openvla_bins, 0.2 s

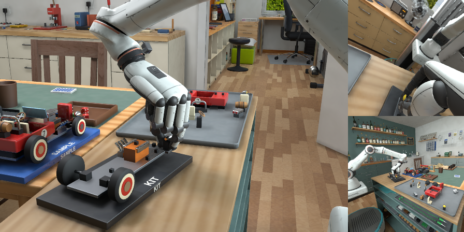R -14 59 903, 1 96 28, 85 14 -51, 0, tips 21 51 175, 23 80 178, 9 65 89, -14 61 80, -31 59 73. Base. Camera 1137, 1 -95 -30

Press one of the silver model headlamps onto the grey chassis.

128 132 129 127 129 128 0 128 128 128 128 128 128 128 128 128 128 128 128 128 128 128 128 128 128
